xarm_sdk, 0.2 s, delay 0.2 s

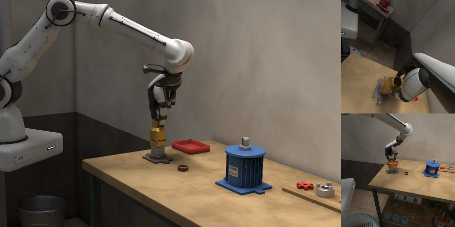R 515 313 149, 1 -1 -100, -75 66 -1, 21, tips 21 35 177, 22 94 178, 9 61 105, -14 57 94, -30 55 85. Base. Camera 1475 -1476 585, -44 87 -20, 89 46 2
arm.set_servo_cartesian([515.2, 313.1, 149.0, -179.5, 0.0, -131.3])
arm.set_gripper_position(131)
arm.move_thumb(20.7, 35.4, 176.6)
arm.move_index(21.9, 93.9, 178.5)
arm.move_middle(8.9, 61.4, 105.0)
arm.move_ring(-13.8, 57.1, 93.6)
arm.move_little(-30.2, 55.2, 84.6)
base.move(0.0, 0.0, 0.0)

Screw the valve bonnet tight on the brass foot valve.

arm.set_servo_cartesian([515.9, 312.4, 149.2, -179.7, 0.6, -170.9])
arm.set_gripper_position(26)
arm.move_thumb(22.7, 56.4, 171.6)
arm.move_index(23.9, 74.9, 172.5)
arm.move_middle(9.0, 61.5, 96.5)
arm.move_ring(-13.7, 57.0, 86.5)
arm.move_little(-28.8, 56.5, 77.9)
base.move(0.1, 0.0, 0.0)
